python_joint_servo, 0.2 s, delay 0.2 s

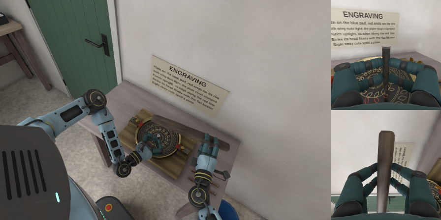R joints 91 66 -109 129 -28 -41 -69, 560 -131 275, 90 43 -1, 0 -1 -100, 18, tips 19 -17 131, 19 17 129, -19 14 128, -19 -21 133. L joints 78 22 -128 116 -25 -103 -149, 491 57 122, 100 -5 0, -5 -100 -1, 6, tips 19 11 107, 19 -11 107, -19 -11 107, -19 11 107. Torso joints 676. Base. Camera 159 -158 855, 52 34 -79, 68 -72 13
right.servo_j([1.582, 1.160, -1.896, 2.257, -0.488, -0.716, -1.202])
right.gripper.move(0.018)
right.move_thumb(0.019, -0.017, 0.131)
right.move_index(0.019, 0.017, 0.129)
right.move_middle(-0.019, 0.014, 0.128)
right.move_ring(-0.019, -0.021, 0.133)
left.servo_j([1.362, 0.378, -2.241, 2.030, -0.440, -1.800, -2.598])
left.gripper.move(0.006)
left.move_thumb(0.019, 0.011, 0.107)
left.move_index(0.019, -0.011, 0.107)
left.move_middle(-0.019, -0.011, 0.107)
left.move_ring(-0.019, 0.011, 0.107)
torso.move(0.676)
base.move(0.000, 0.000, 0.000)

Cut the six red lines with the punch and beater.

right.servo_j([1.578, 1.163, -1.894, 2.266, -0.490, -0.723, -1.196])
right.gripper.move(0.003)
right.move_thumb(0.019, 0.013, 0.115)
right.move_index(0.019, -0.026, 0.097)
right.move_middle(-0.019, -0.025, 0.098)
right.move_ring(-0.019, 0.029, 0.095)
left.servo_j([1.353, 0.377, -2.250, 2.027, -0.451, -1.808, -2.592])
left.gripper.move(0.000)
left.move_thumb(0.019, -0.001, 0.099)
left.move_index(0.019, 0.008, 0.088)
left.move_middle(-0.019, 0.009, 0.088)
left.move_ring(-0.019, -0.008, 0.089)
